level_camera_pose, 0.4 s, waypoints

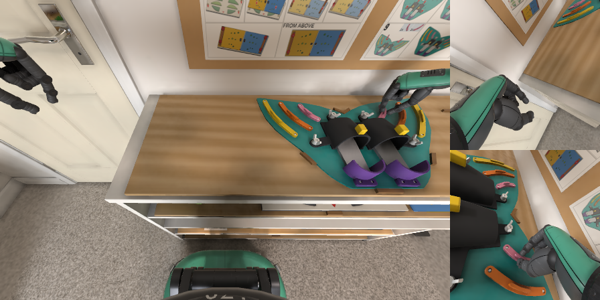R 506 350 399, 0 100 2, -80 -1 60, 0, tips 16 36 124, 17 55 125, 7 45 62, -10 43 56, -22 41 51. L -344 200 250, -1 100 0, -52 -1 -85, 8, tips 15 -30 124, 16 -63 126, 7 -44 74, -10 -40 66, -21 -39 60. Base. Head 0 43. Camera 386, 0 82 57, 100 0 0
R627587350500600502420499560000t500500500i500500500m500500500r500500500l500500500 L414550313499600500448499415008t500500500i500500500m500500500r500500500l500500500 B500500500 E500500

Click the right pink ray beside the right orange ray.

R627588350500600502420499560009t500494500i499509500m500499507r500499504l501498505 L414550313499600500448499415007m500500499l500500499 E500499
